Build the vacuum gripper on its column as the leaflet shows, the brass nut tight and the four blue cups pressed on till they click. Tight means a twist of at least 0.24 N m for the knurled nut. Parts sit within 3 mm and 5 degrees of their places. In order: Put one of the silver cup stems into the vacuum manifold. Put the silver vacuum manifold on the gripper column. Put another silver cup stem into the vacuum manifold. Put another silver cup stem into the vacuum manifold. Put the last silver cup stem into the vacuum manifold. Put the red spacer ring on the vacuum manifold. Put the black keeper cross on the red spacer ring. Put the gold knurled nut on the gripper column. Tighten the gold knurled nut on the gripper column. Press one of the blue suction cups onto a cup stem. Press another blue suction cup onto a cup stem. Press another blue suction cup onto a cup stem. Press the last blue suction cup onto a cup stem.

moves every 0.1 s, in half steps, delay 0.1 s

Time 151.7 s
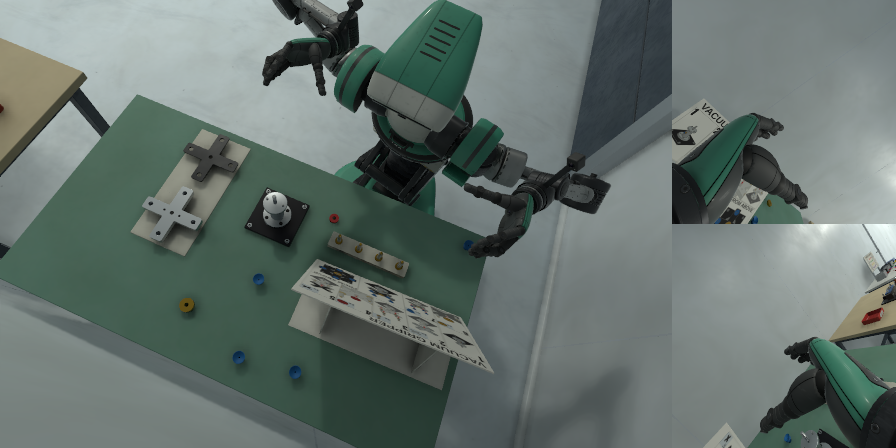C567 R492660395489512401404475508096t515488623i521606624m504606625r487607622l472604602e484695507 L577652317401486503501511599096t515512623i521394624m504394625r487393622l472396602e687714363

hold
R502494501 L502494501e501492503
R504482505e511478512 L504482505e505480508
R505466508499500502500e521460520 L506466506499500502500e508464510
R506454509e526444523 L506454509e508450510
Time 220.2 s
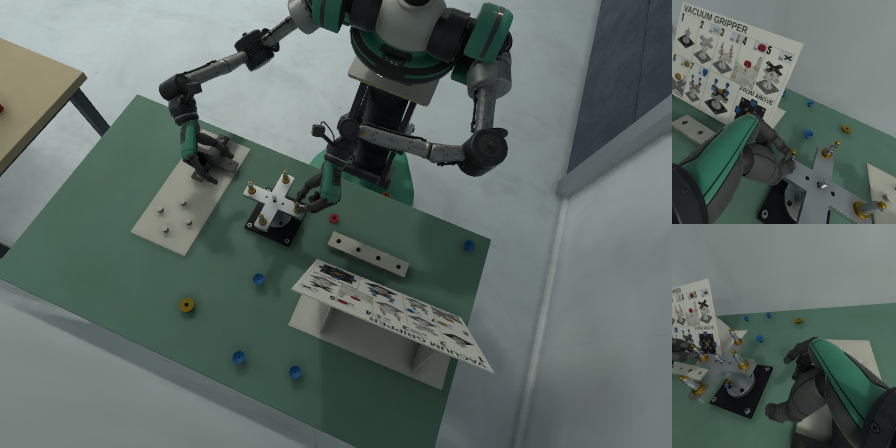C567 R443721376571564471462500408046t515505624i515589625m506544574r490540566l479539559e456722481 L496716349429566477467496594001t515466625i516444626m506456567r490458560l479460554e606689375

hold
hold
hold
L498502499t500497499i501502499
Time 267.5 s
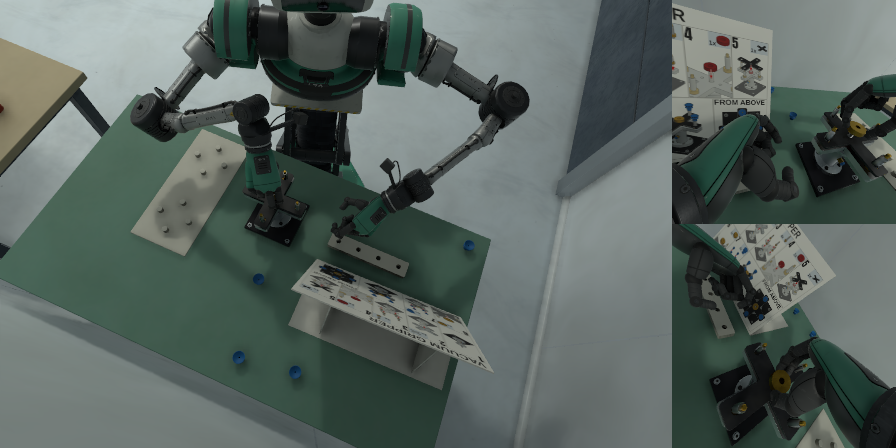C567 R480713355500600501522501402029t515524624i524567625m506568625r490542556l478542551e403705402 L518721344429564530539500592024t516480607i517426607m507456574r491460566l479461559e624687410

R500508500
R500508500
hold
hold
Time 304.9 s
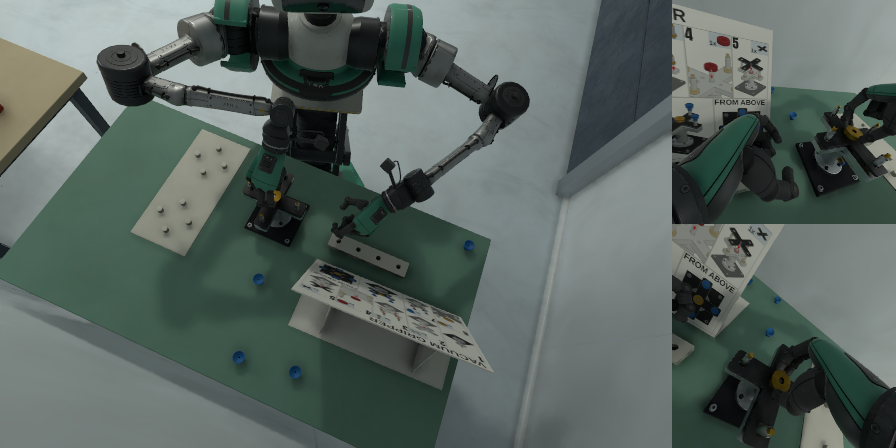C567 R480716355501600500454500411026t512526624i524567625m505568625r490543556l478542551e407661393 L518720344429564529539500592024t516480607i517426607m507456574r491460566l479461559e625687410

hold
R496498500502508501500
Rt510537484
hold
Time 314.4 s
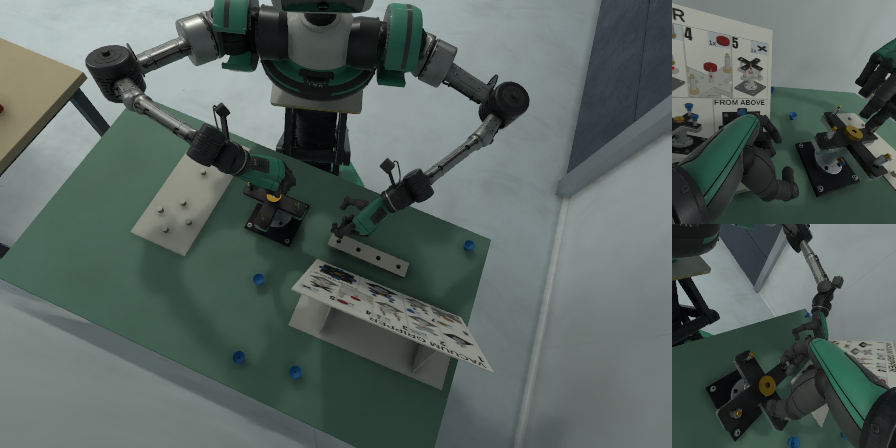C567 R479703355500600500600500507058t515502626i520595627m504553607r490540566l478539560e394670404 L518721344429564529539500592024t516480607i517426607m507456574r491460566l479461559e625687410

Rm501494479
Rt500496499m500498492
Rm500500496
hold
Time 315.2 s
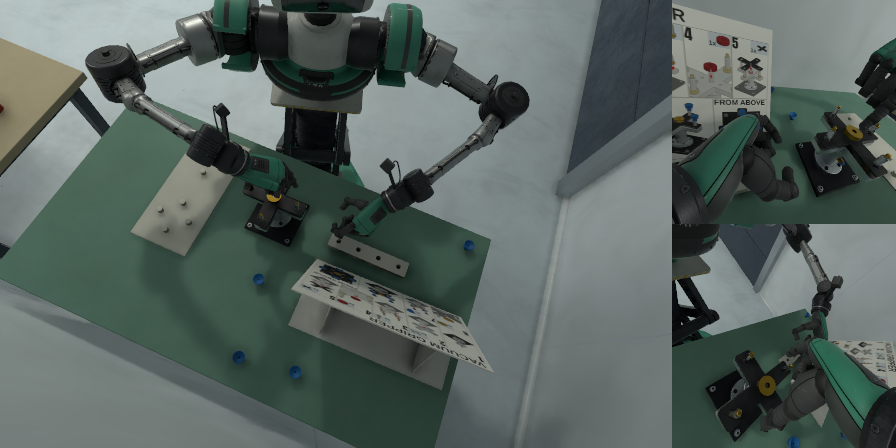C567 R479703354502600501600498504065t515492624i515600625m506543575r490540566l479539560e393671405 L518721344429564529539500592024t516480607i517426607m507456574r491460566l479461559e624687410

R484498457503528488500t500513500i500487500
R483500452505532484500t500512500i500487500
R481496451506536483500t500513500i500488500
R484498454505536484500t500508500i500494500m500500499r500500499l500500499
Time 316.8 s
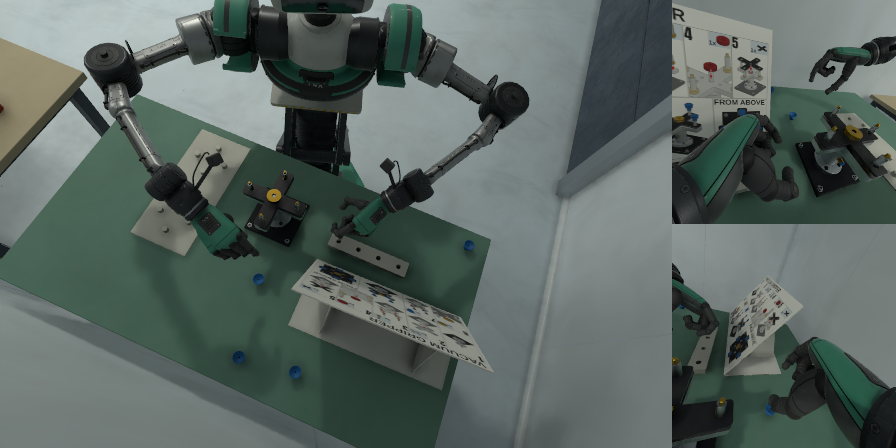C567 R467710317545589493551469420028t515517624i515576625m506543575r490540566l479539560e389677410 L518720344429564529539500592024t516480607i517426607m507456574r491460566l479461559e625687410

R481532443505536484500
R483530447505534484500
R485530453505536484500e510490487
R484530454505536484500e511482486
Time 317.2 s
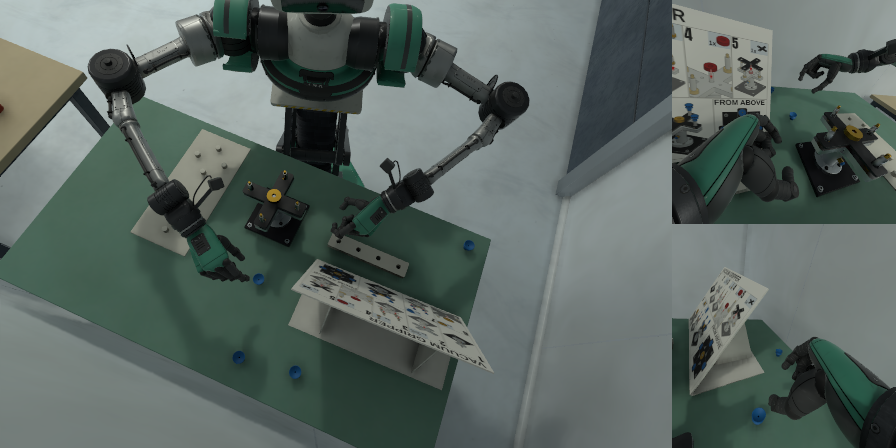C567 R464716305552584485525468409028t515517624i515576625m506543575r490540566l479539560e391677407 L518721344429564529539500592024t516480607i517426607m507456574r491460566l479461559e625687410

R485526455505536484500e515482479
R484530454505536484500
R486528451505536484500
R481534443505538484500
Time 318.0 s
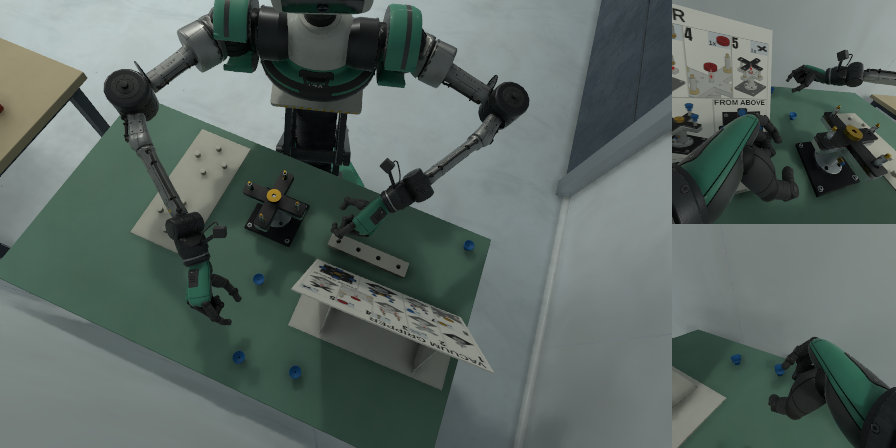C567 R457730282557573463471477407028t515517624i515576625m506543575r490540566l479539560e401687397 L518721344429564529539500592024t516480607i517426607m507456574r491460566l479461559e625688410

R489532453505538484500
R492528460505538484500
R495526466505536484500
R498520473505536484500
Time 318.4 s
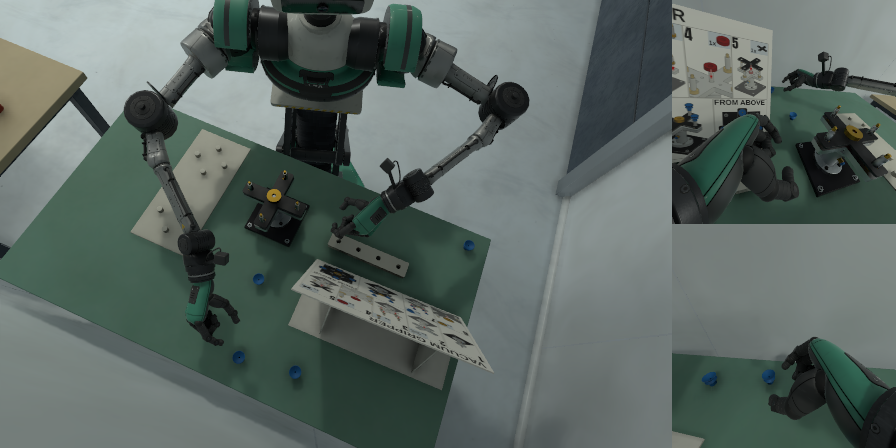C567 R455736273554569452446485417028t515517624i515576625m506543575r490540566l479539560e409696392 L518720344429564529539500592024t516480607i517426607m507456574r491460566l479461559e625688410

R501518479505538484500
R505516484507534485500
R508516486506530487500
R511516486504524490500
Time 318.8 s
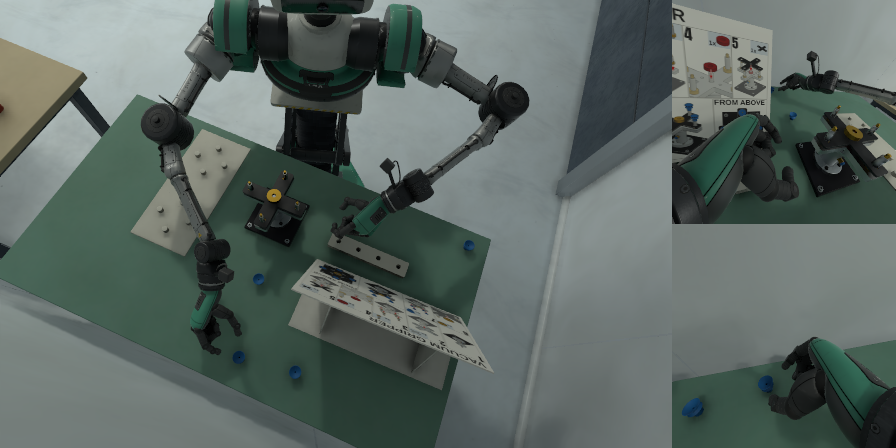C567 R456740268549565442426496432028t515517624i515576625m506543575r490540566l479539560e417700389 L518721344429564529539500592024t516480607i517426607m507456574r491460566l479461559e625688410

R511514486501518494500e536502485
R508510491502510497500e525498490
R502502497501504498500e511498497
Re503500499
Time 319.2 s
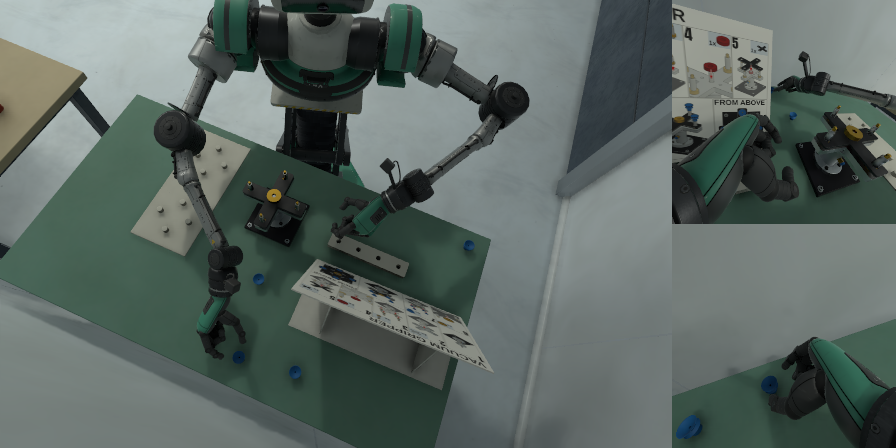C567 R458742265546564438419500441028t515517624i515576625m506543575r490540566l479539560e422701387 L518720344429564530539500592024t516480607i517426607m507456574r491460566l479461559e624687410

hold
hold
hold
R510502492
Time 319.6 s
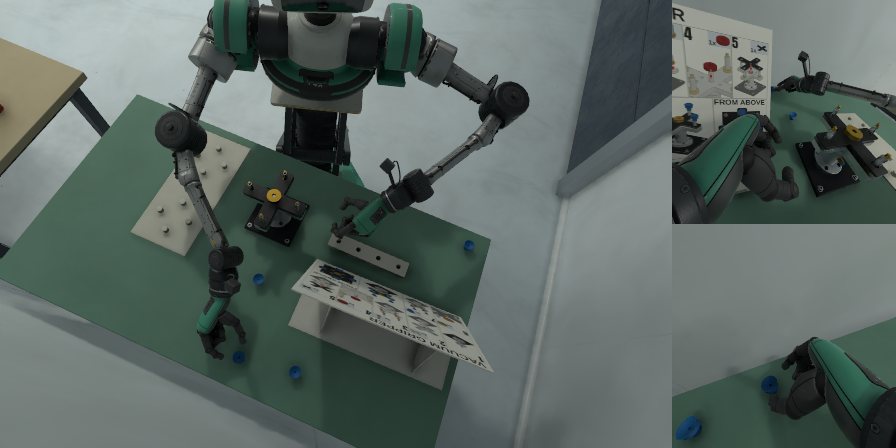C567 R457742265545564438419500441028t515517624i515576625m506543575r490540566l479539560e422701387 L518721344429564530539500592024t516480607i517426607m507456574r491460566l479461559e624687410

R515508483
R516512482
R511514486t500503500i500497500
R508514491t500505500i500495500
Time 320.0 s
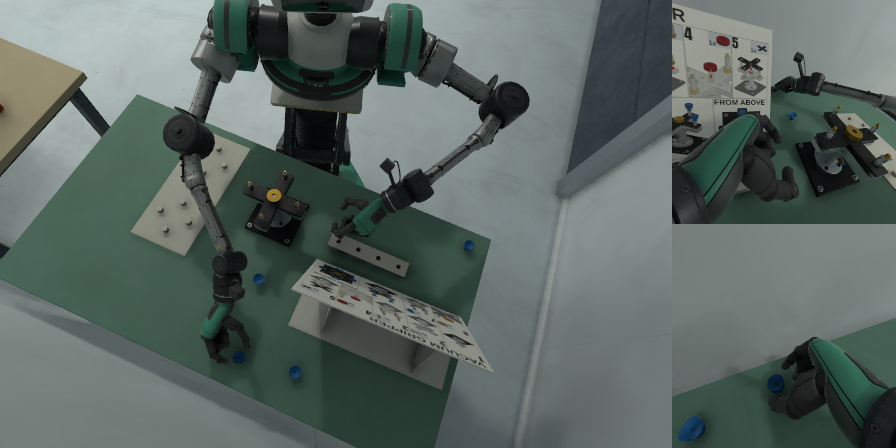C567 R460745262546564438419500441027t515517624i515576625m506543575r490540566l479539560e428701385 L518721344429564530539500592024t516480607i517426607m507456574r491460566l479461559e624687410

R506512494t500505500i500495500
R502506497t500504500i500495500
Rt500504500i500495500
R500500500t500504500i500495500
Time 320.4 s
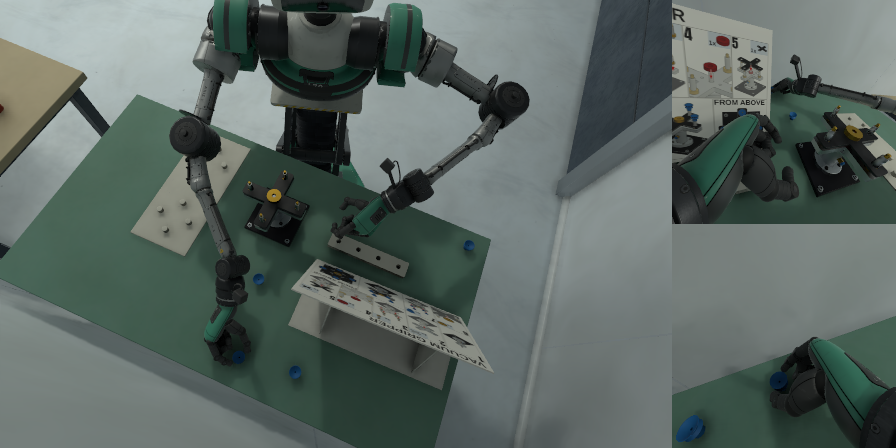C567 R461746261546564438419500441018t515523624i515569625m506543574r490540566l479539560e431702384 L518721344429564529539500592024t516480607i517426607m507456574r491460566l479461559e624687410

Rt500504500i500495500
Rt500504500i500495500
Rt500504500i500495500
Rt499504500i500494500
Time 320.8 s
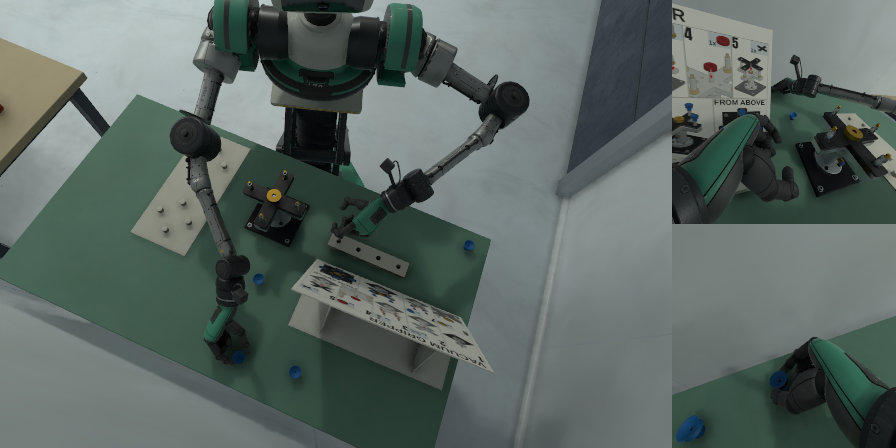C567 R461747261545564438419500441011t515527624i515564626m506543574r490540566l479539560e431702384 L518721344429564529539500592024t516480607i517426607m507456574r491460566l479461559e624687410

Rt500501500i500498500
Rt501506499i501494498m500500499l500500499
Rt501511497i501490496m500500497r500500497l500500497
R500496500t501513496i502488496l501500497
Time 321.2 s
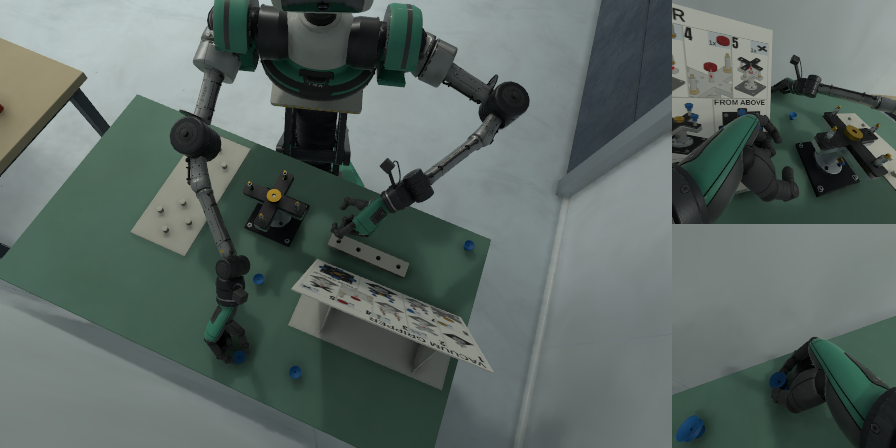C567 R461747261545564438419500441009t515528625i515561625m506543573r490540565l478539559e431702384 L518721344429564530539500592024t516480607i517426607m507456574r491460566l479461559e624687410

R500482500m500500497r500500497
R500462500498496499500t501513496i502488496m500500497r500500497l501501498
R500442500498492499500t501512497m500500497l500500498
R503426499500490500500m500500497r500500497l500500498
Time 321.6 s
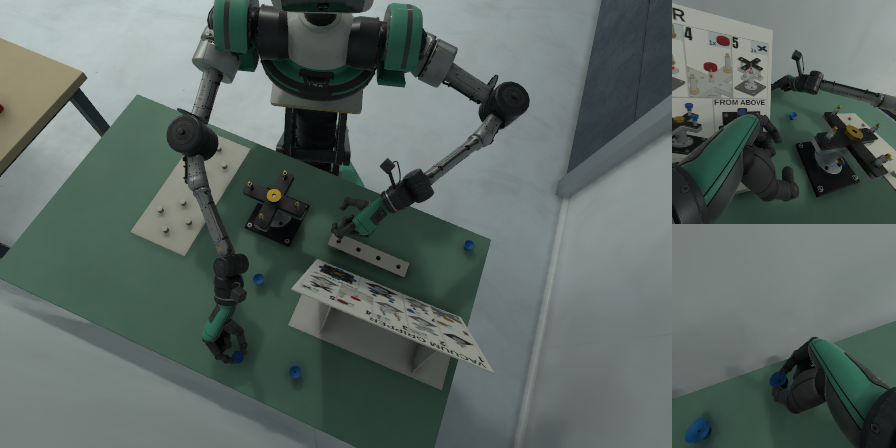C567 R461740261547564439421500439007t515530624i516561625m506544570r490540561l479540555e428700384 L518721344429564530539500592024t516480607i517426607m507456574r491460566l479461559e624687410

R507408497500488500500m500500497r500500497l500500498e477458495
R512394496498488499500e481450493
R515390495500488500500m500500497r500501498l500501498e488450493
R518390502501486498500e489454495
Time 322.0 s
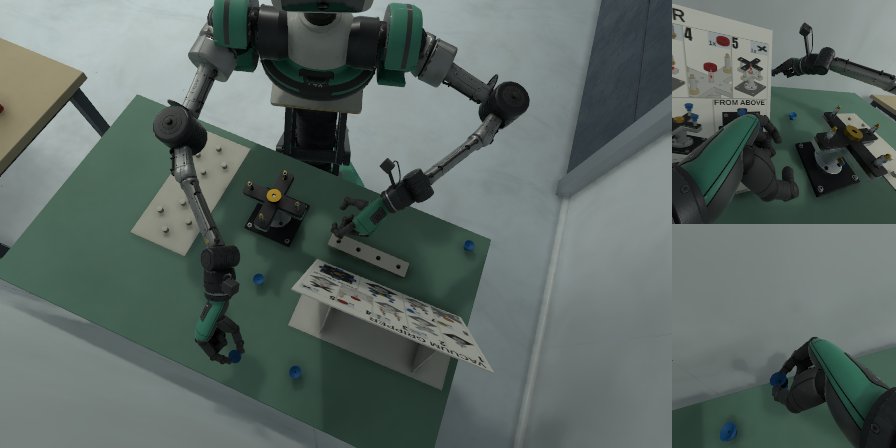C567 R463719260552563443426500433006t515531624i516560625m506544566r490540558l479540553e424690383 L518721344429564530539500592024t516480607i517426607m507456574r491460566l479461559e624687410

R516398524499484497500m500500497l500501498e467464508
R514410553498482499500m500501498r500501499e441472522
R507438582498484499500
R504460599498484499500
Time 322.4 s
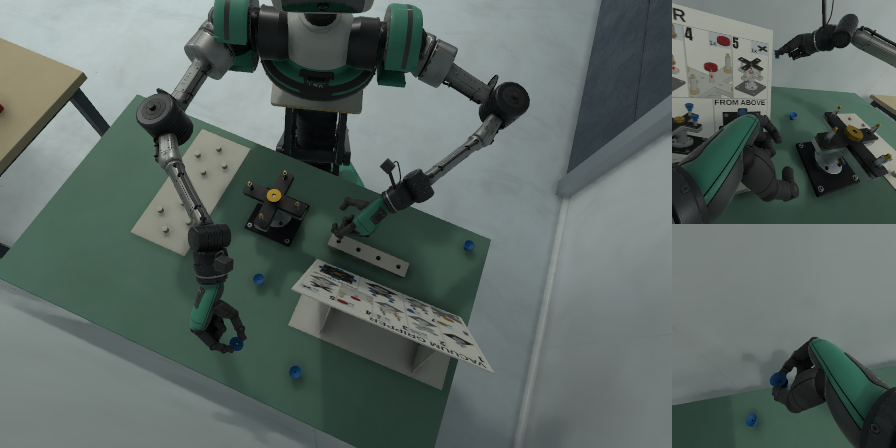C567 R467701270559562448434500425007t515531624i516560625m506545563r490541557l478541551e414685387 L518721344429564530539500592024t516480607i517426607m507456574r491460566l479461559e625687410

R500482609501486498500m500500499r499501499
R498494612501486498500e422504564
R498500612501486498500e427500568
R498502612501486498500e434498572
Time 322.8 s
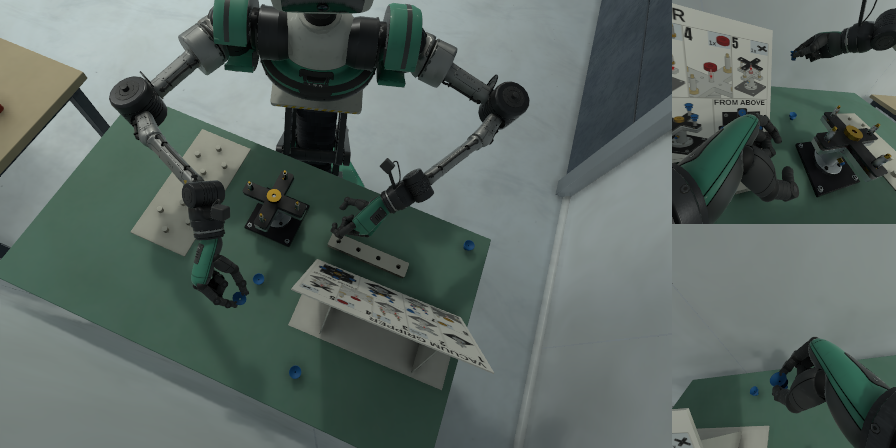C567 R466698293564562453441500419007t515531624i516560625m506545563r490542556l478541551e397686400 L518720344429564530539500592024t516480607i517426607m507456574r491460566l479461559e625687410

R498504612501486498500e440498573
R497504614500486500500e445494577
R497506614500488500500e450494580
R498504612501488498500e454488585
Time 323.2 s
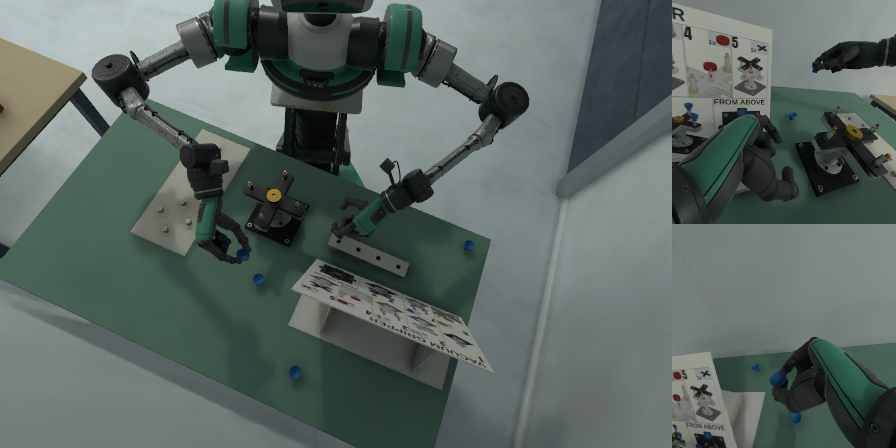C567 R466699316567561459448500415007t515531624i516560625m506545562r490542556l478541551e386685416 L518721344429564530539500592024t516480607i517426607m507456574r491460566l479461559e625687410

R501504612501488498500e460484586
R502508610501488498500e466482588
R507514591501486498500
R511520568501484498500
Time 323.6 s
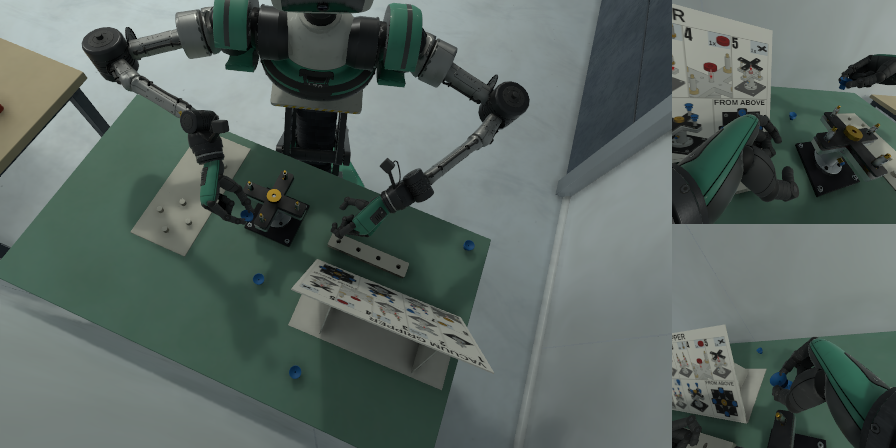C567 R466700338571561464455500411007t515531624i516560625m506545562r490542556l478541551e379681433 L518720345429564529539500592024t516480607i517426607m507456574r491460566l479461559e625687410

R518524528501486498500
R520526498500490500500
R515518488
R506508494
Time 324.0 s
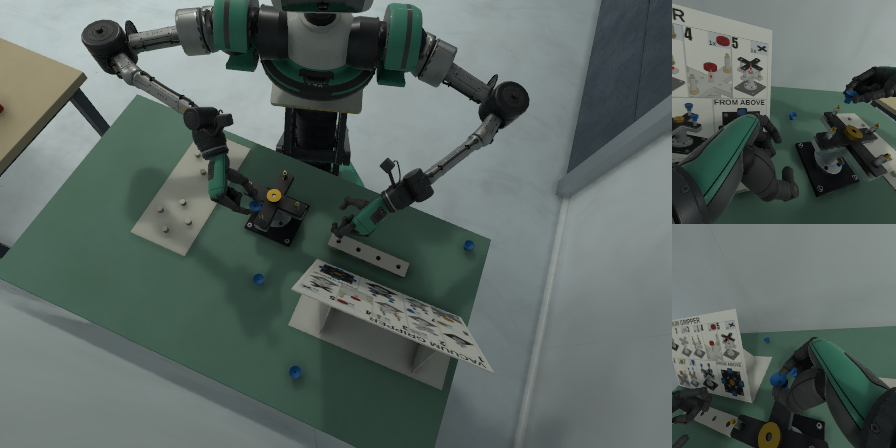C567 R470704341574560469462500408007t515531624i516560625m506545562r490542556l478541551e379682434 L518721344429564530539500592024t516480607i517426607m507456574r491460566l479461559e625687410

hold
hold
hold
Rt502512497r500501500
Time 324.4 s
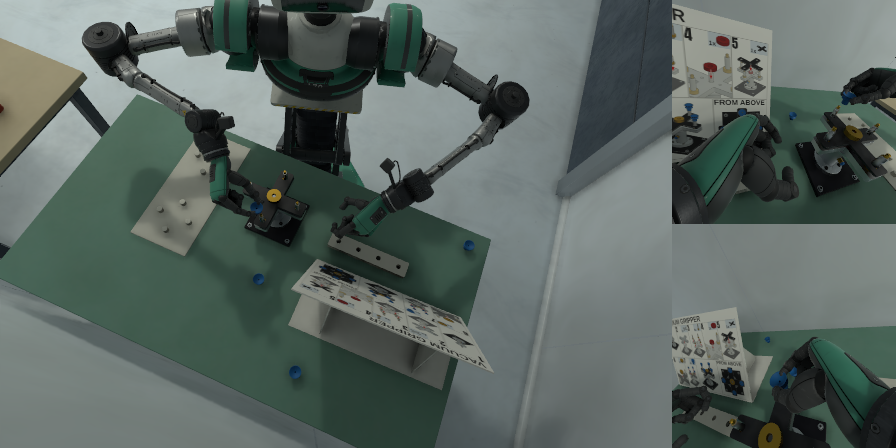C567 R470704341574560469462500408008t515530624i516561625m506545562r490542556l478541551e379682434 L518720345429564529539500592024t516480607i517426607m507456574r491460566l479461559e625687410

hold
hold
R500500500499500497500
R503502499499500494500
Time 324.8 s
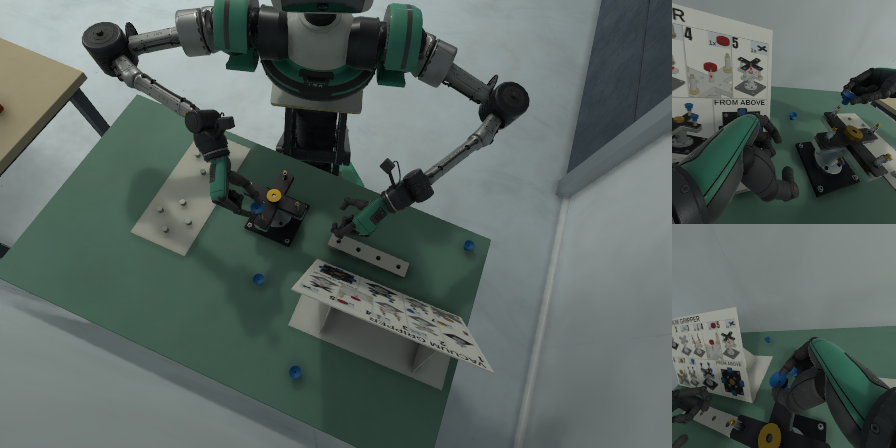C567 R470705341574560469462500408008t516529624i516561625m506545562r490543556l478541551e379682434 L518720344429564529539500592024t516480607i517426607m507456574r491460566l479461559e625687410

R504504498495500492500
R507504497495500490500
R507506497495502490500
R506506499495502492500
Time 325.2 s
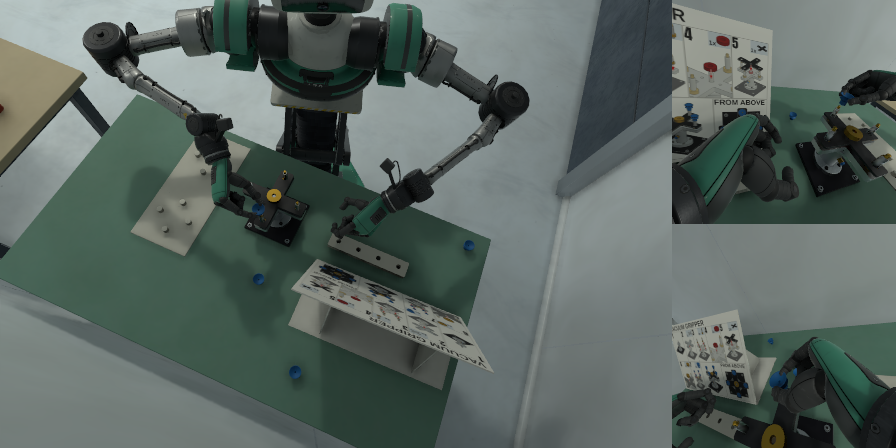C567 R471705340578554467461500408008t516529624i516561625m506545562r490543556l478541551e379684434 L518721344429564529539500592024t516480607i517426607m507456574r491460566l479461559e625687410

R504508500497500493500
R503510499
R501510498
R500510500
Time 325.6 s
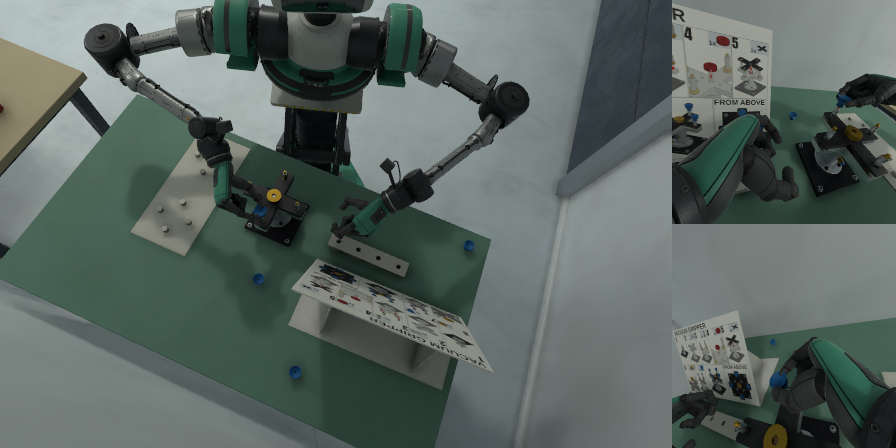C567 R472707340579551467461500408008t516529624i516561625m506545562r490543556l478541551e379684434 L518720344429564529539500592024t516480607i517426607m507456574r491460566l479461559e625687410

R500512500
hold
R500502500i501489497
hold
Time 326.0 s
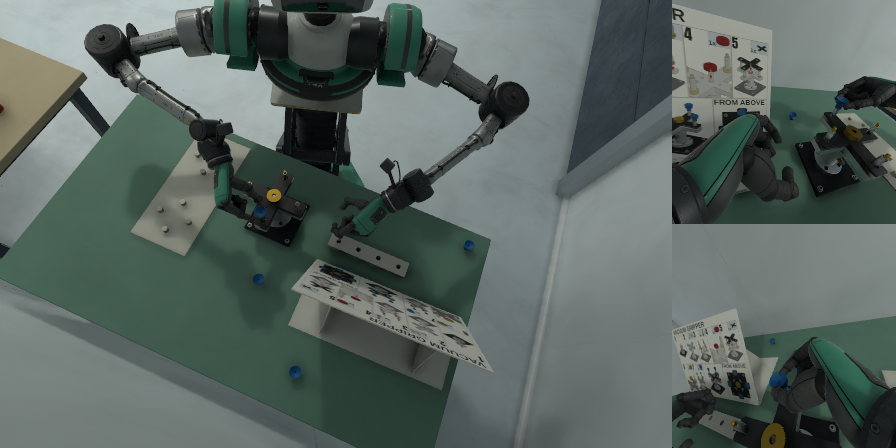C567 R472708340579551467461500408008t516529624i515561625m506545562r490543556l478541551e379685434 L518720345429564529539500592024t516480607i517426607m507456574r491460566l479461559e625687410

hold
R500506500t502519494i503483494
R500512500t502521493i503481493
R500516500
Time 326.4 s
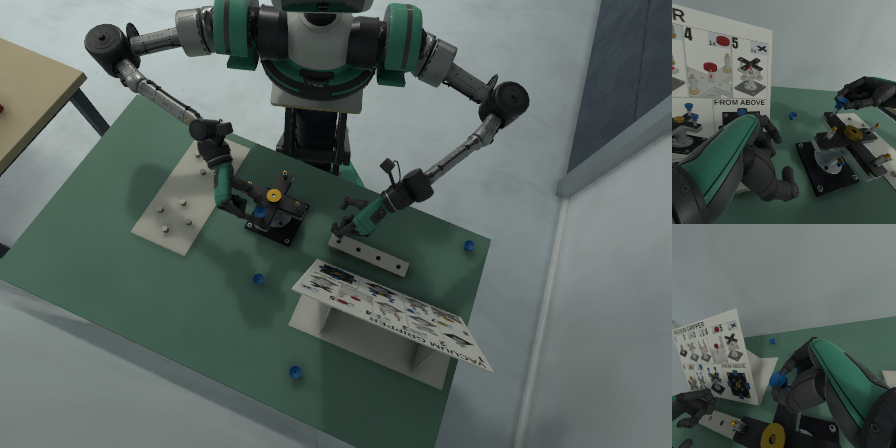C567 R472709340579551466461499408008t517530624i516561625m506545562r490543556l478541551e379685435 L518720345429564529539500592024t516480607i517426607m507456574r491460566l479461559e625687410

R500516500502500501500
R501516498
R503516499t500521493
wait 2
R501506498502500501500t499516495i502485495
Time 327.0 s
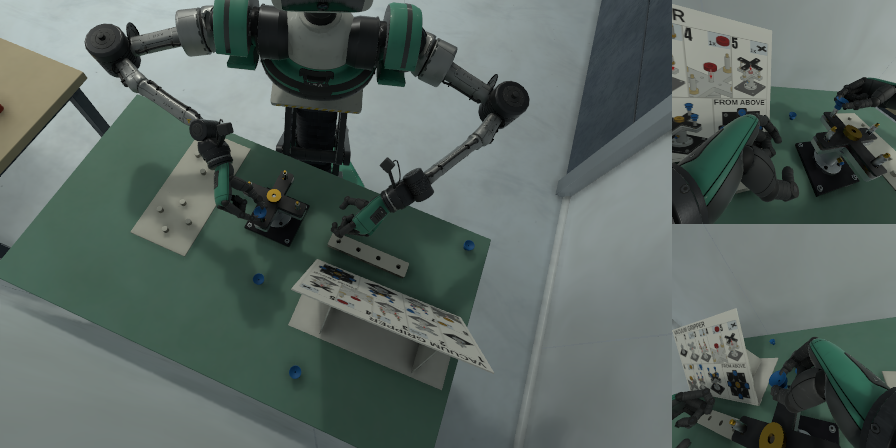C567 R472709340579551466462498408008t518530624i515561625m506545562r490543556l478541551e379685435 L518720345429564529539500592024t516480607i517426607m507456574r491460566l479461559e624687410

R501510498504500500500t500505499i501495499
R503512499t500499500i500501500
Rt500499500
Rt500499500i499502500
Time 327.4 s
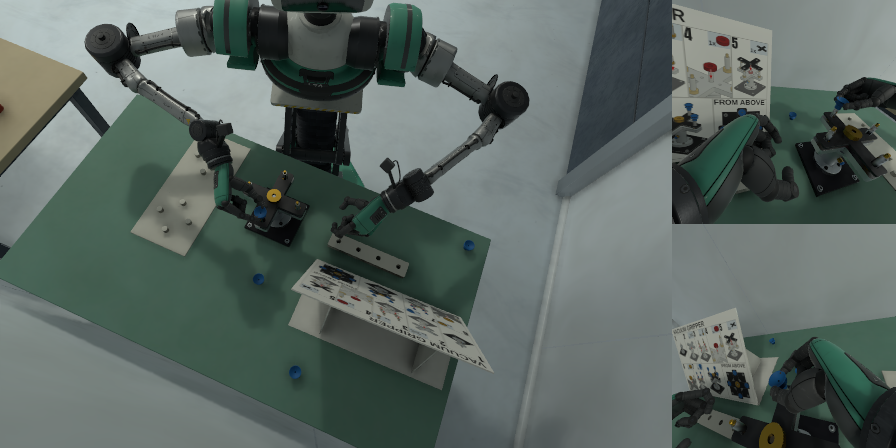C567 R472709340579551467462499408010t518528624i516562625m506545562r490543556l478541551e379685435 L518720345429564529539500592024t516480607i517426607m507456574r491460566l479461559e625687410

Rt499498500i499502500
Rt498495500i499505500m500500502r500499501l500499501
Rt497489500i500513500r500498504l501498503
Rt497489500i500511500m500500505r500499503l501498505
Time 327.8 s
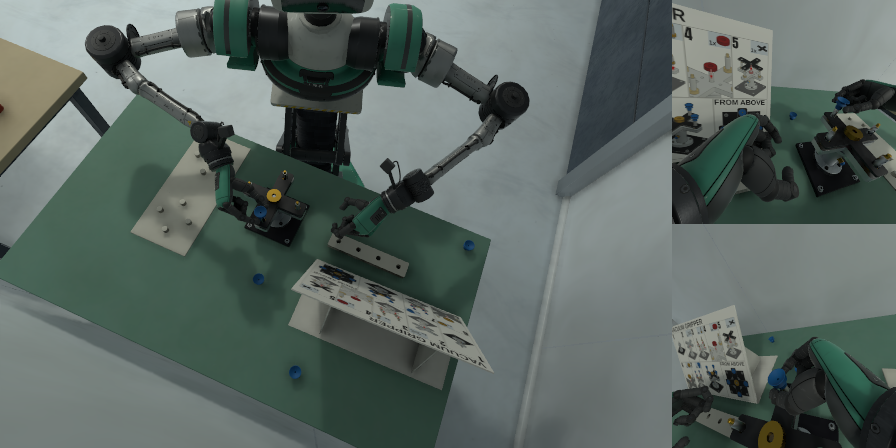C567 R472711340579552467462500408020t517522625i515570625m506545564r490541558l478540552e379685434 L518720344429564529539500592024t516480607i517426607m507456574r491460566l479461559e625687410

Rt498495500m500500506r500499507
Rm500500506
R497496501t500502500m500500506r500499505l500500502
R491484504m500499505r500500502
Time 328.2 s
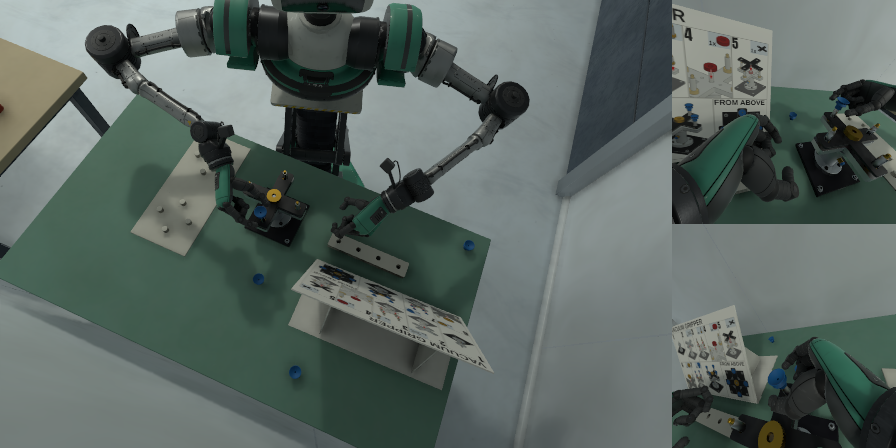C567 R472710340579552467462500408029t515517625i515576625m506544571r490540565l479539557e379685434 L518720344429564529539500592024t516480607i517426607m507456574r491460566l479461559e625687410

R483468504499502502500l500500502
R480456490501504503500r500500501
R485456467502506504500l501500502
R497472432
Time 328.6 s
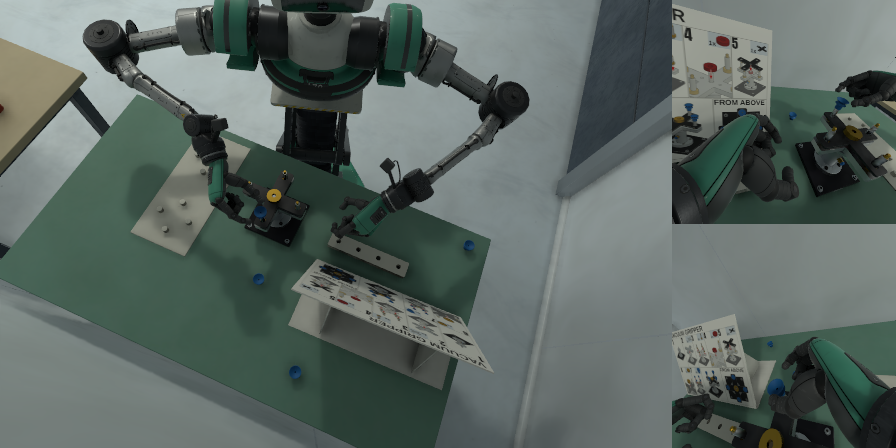C567 R468703338577553465459500409027t515517625i515576625m506543574r490540566l479539559e379683434 L518720345429564529539500592024t516480607i517426607m507456574r491460566l479461559e625687410

R512492406503504502500
R519506394503504502500e537522407
R524512394501504503500
R525514395501504503500
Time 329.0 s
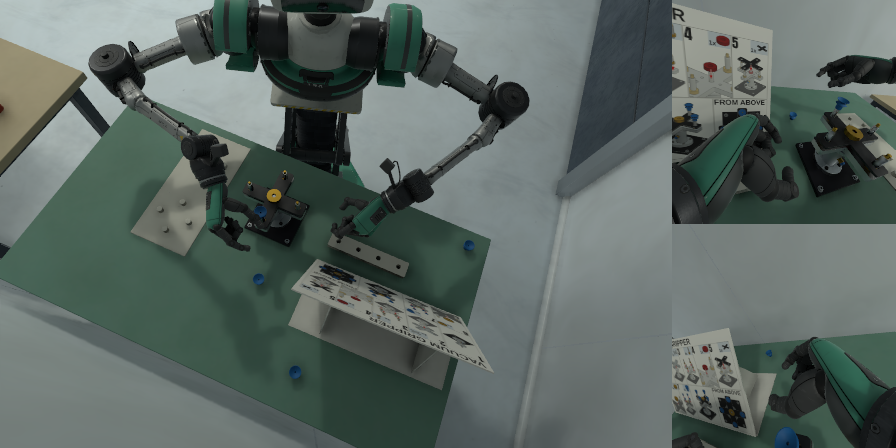C567 R472703317576555465457501410027t515517625i515576625m506543574r490540566l479539560e386688417 L518721344429564530539500592024t516480607i517426607m507456574r491460566l479461559e624687410

R524516397501506503500
R522516396501506503500
R525518395e564506427
R527522397501504503500e570502430
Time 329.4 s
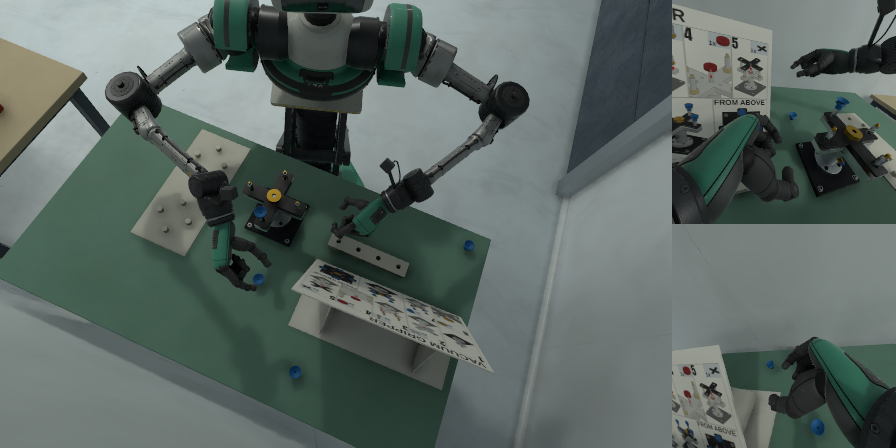C567 R477706296574557464455501410027t515517625i515576625m506543574r490540566l479539560e398691400 L518720344429564529539500592024t516480607i517426607m507456574r491460566l479461559e625687410

R526526405501506503500e571504439
R524542442502508504500e555516461
R522552488501510506500e528522485
R513552529e496526510
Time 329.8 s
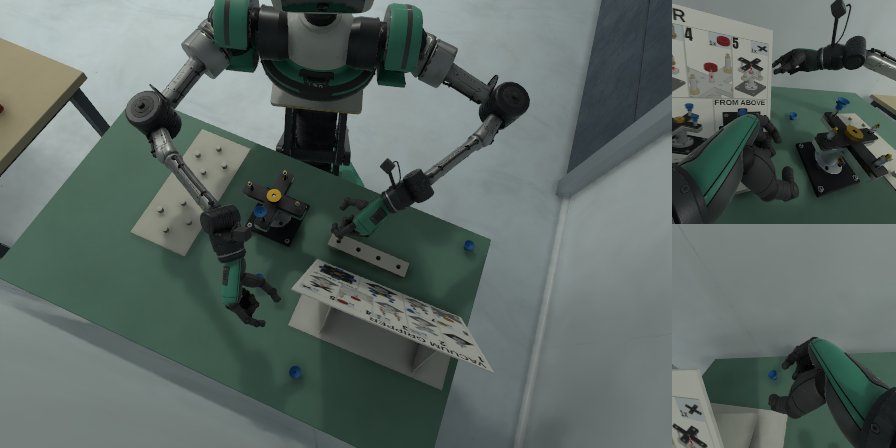C567 R482715283571559462452502412027t515518625i515576625m506543574r490540566l479539560e409693392 L518721344429564530539500592024t516480607i517426607m507456574r491460566l479461559e625687410

R507538549501506503500e479522522
R500522538
R499508516
hold
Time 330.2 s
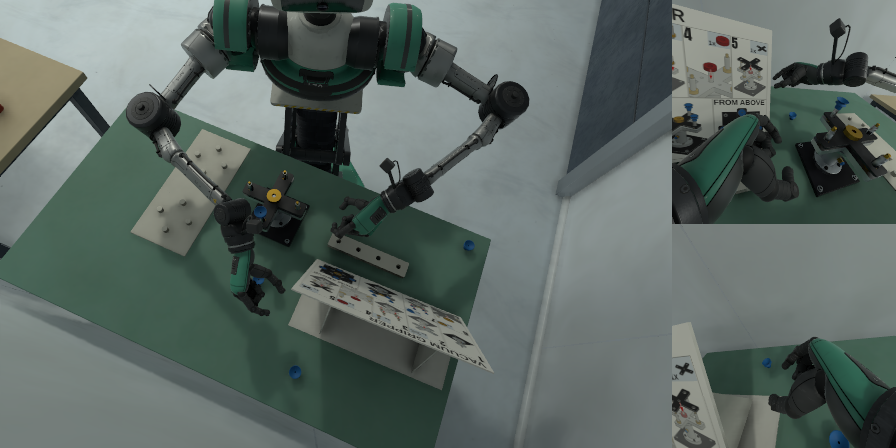C567 R483720290569560460449501414027t515518625i515576625m506543574r490540566l479539560e406696395 L518720345429564529539500592024t516480607i517426607m507456574r491460566l479461559e624687410

hold
R500500500
R497500501 L497500501 B500500501
R494500501 L496500500 B500500502
R490500501500502500500 L494500499500502500500 B499500504
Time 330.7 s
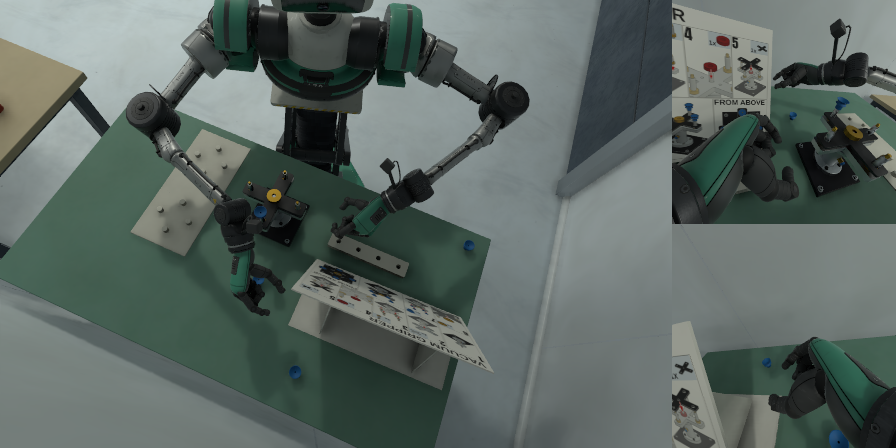C567 R483720290569560461450501414027t515518625i515576625m506543574r490540566l479539560e406696395 L518721344429564529539500592024t516480607i517426607m507456574r491460566l479461559e624687410

R487498501 L490498496 B499500506
R483498501500504500500 L488498497500504500500 B499500508
R480498502 L485498498500504500500 B499500509
R476502501500504500500 L483500497500504500500 B499500511
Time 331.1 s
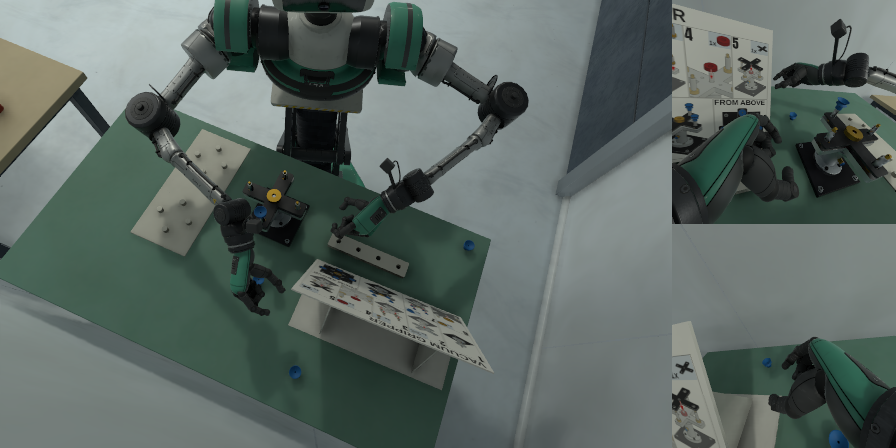C567 R483720290569560460449501414027t515518625i515576625m506543574r490540566l479539560e406696395 L518720344429564530539500592024t516480607i517426607m507456574r491460566l479461559e624688410

R470500503500506500500 L482500496500504500500 B499499512
R467498503500506500500 L478500493500506500500 B498499514
R463498503500506500500 L474500493500506500500 B498500515
R462500504500506500500 L473498495500506500500 B498500517
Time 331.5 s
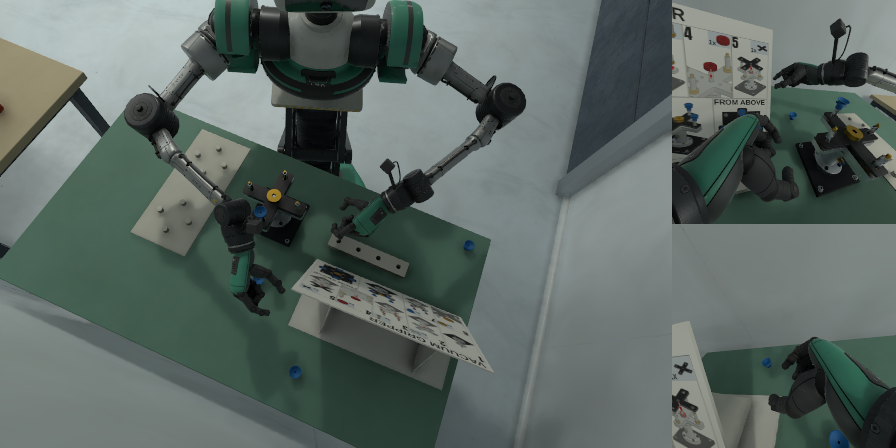C567 R482720290569560460449501414027t515518625i515576625m506543574r490540566l479539560e405696394 L518721344429564530539500592024t516480607i517426607m507456574r491460566l479461559e623690411

R463500503500506500500 L474500493500506500500 B498500518
R458500502500508500500e478492517 L470500491500508500500 B498500520
R453498504500508500500e477490518 L468498492500508500500 B498500520
R451498503500508500500e476492520 L468498492500508500500 B497499521
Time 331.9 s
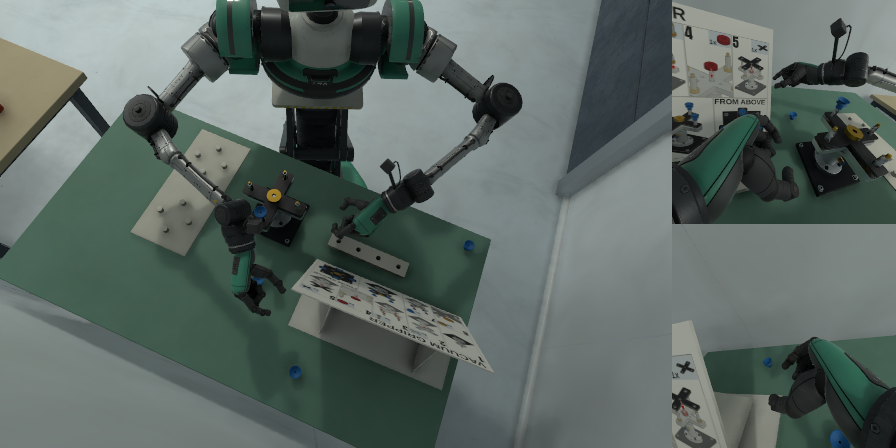C567 R483720290569560460450501414027t515518625i515576625m506543574r490540566l479539560e404695393 L518721344429564530539500592024t516480607i517426607m507456574r491460566l479461559e622692413

R448500503500508500500 L465498492500508500500 B497499522
R447500505500510500500 L462500493500508500500 B497499524
R447500505500510500500 L461498490497508501500 B497500524
R446500504500510500500 L462500488498510499500 B497500524
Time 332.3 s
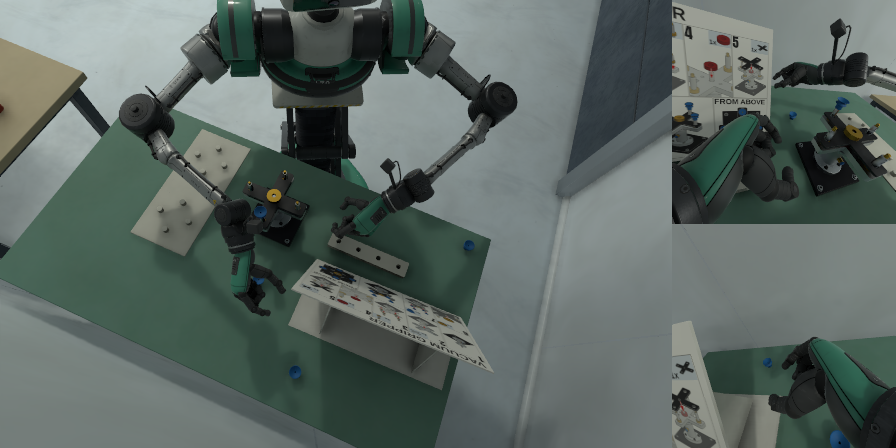C567 R483720290569560460450501414027t515518625i515576625m506543574r490540566l479539560e403694392 L518721344429564530538500592024t516480607i517426607m507456574r491460566l479461559e620693415

R443498504500510500500 L463500491500510500500 B497500525
R443498504500508500500 L461498490500510500500 B497499526
R443500504500508500500 L459500491500510500500e474500467 B497499526
R443500504500510500500e472486525 L459498491500508500500 B497499525
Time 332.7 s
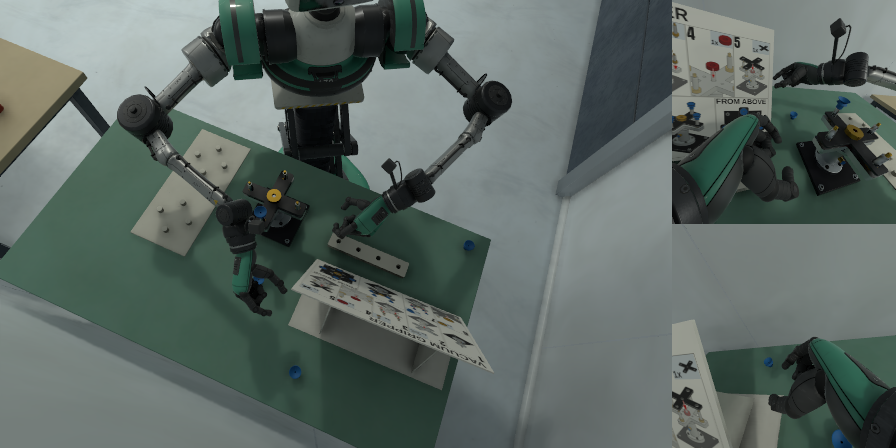C567 R484720290570560461450501413027t515518625i515576625m506543574r490540566l479539560e402693390 L519720344429564529539500592024t516480607i517426607m507456574r491460566l479461559e617695418

R443500504500510500500 L460500489500508500500 B497500525
R443496504500510500500 L461498490499510502500 B497500526
R443500504500510500500 L461500490500510500500 B497500526
R446500504500510500500 L461500490500510500500 B497499525
